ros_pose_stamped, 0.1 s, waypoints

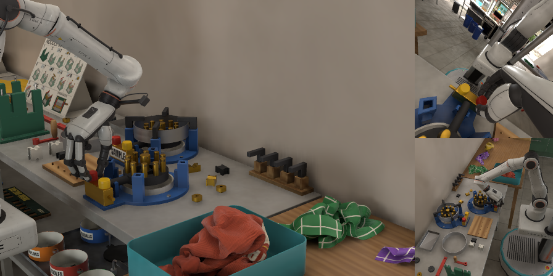R 406 -13 881, -3 0 -100, -100 1 3, 22, tips 21 43 176, 34 86 178, 9 88 177, -14 61 79, -31 59 72. Base. Camera -455 -1437 1513, 64 70 -31, 74 -68 -1
pose: {position: {x: 0.4062, y: -0.0126, z: 0.8808}, orientation: {x: 0.704, y: -0.710, z: -0.010, w: 0.009}}
gripper: {position: 0.0224}
thumb: {thumb_x: 0.0213, thumb_y: 0.0435, thumb_z: 0.1765}
index: {index_x: 0.0336, index_y: 0.0865, index_z: 0.1777}
middle: {middle_x: 0.0088, middle_y: 0.0879, middle_z: 0.1774}
ring: {ring_x: -0.0144, ring_y: 0.0609, ring_z: 0.0794}
little: {little_x: -0.0312, little_y: 0.0593, little_z: 0.0719}
base: {forward: 0.0000, left: 0.0000, turn_left: 0.000}

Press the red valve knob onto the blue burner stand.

pose: {position: {x: 0.4059, y: -0.0126, z: 0.8802}, orientation: {x: 0.704, y: -0.710, z: -0.010, w: 0.009}}
gripper: {position: 0.0079}
thumb: {thumb_x: 0.0237, thumb_y: 0.0604, thumb_z: 0.1721}
index: {index_x: 0.0324, index_y: 0.0785, index_z: 0.1752}
middle: {middle_x: 0.0085, middle_y: 0.0804, middle_z: 0.1746}
ring: {ring_x: -0.0149, ring_y: 0.0607, ring_z: 0.0798}
little: {little_x: -0.0306, little_y: 0.0593, little_z: 0.0719}
base: {forward: 0.0001, left: 0.0003, turn_left: 0.000}
